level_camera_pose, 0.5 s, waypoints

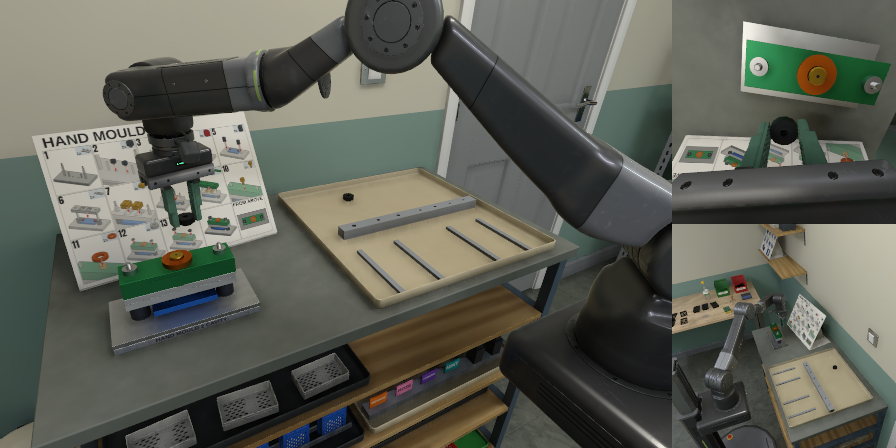R -259 341 639, 0 100 0, -74 1 -67, 30. Base. Camera 499, 1 48 88, 100 -3 0
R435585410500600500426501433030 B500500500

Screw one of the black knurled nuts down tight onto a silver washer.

R420584385500600501446501416000
